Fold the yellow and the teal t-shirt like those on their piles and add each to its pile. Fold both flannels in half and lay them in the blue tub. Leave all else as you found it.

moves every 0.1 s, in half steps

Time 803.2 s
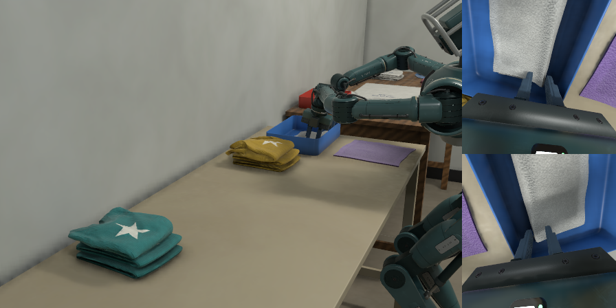C518 R599668839479598504412480542026e679593854 L576667792484598514588521457026e591614710

R518452490498500494500 L516452490e496470499
R511442494499502496503 L513442494497500497503
R511442496499502496500 L511442494497500497500
R518444492499500496503 L516444492499500496500
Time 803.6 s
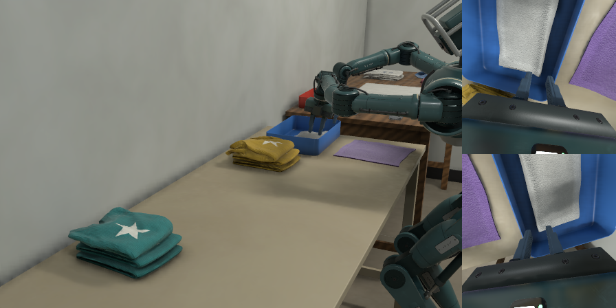C518 R602655838482598503412482543031e682588854 L579655791487598512589517457029e591608709

R534448482497502497500e526468502 L530450481499502496500
R550456474497504497500e538470506 L543454472498504494504
R563470468498504494500 L552470467496504495500
R566486465497504492504 L556484466496504495500
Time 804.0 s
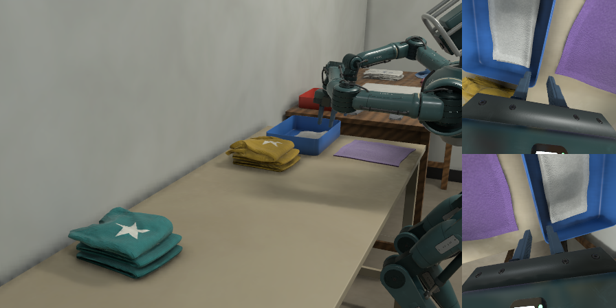C518 R613647832485599502412486546034e690582856 L589647785490599511588514455033e589604705

R568496464498504494500 L562496466496504495500
R570502463498502494500 L564502463496502495503
R572506463496502493500 L564506463497502492500e495498479
R570508463496504493503 L564508463497504492500e495500480
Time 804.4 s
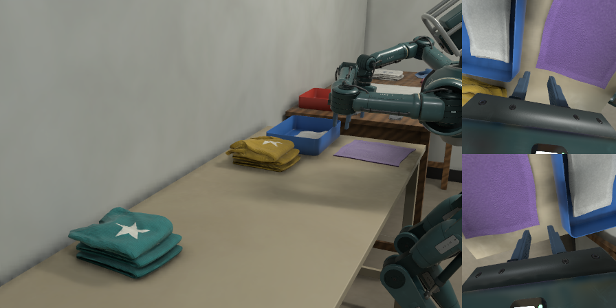C518 R628648824489599500413490548038e698582858 L602648777495599509588509453036e588604701

R568510464496504493500 L562508466496504495500
R564510465497502492500 L559510469496504495500
R559514469498502494500e524498502 L553514471496502495500
R553520471499502496500e522502503 L550520472496502495503
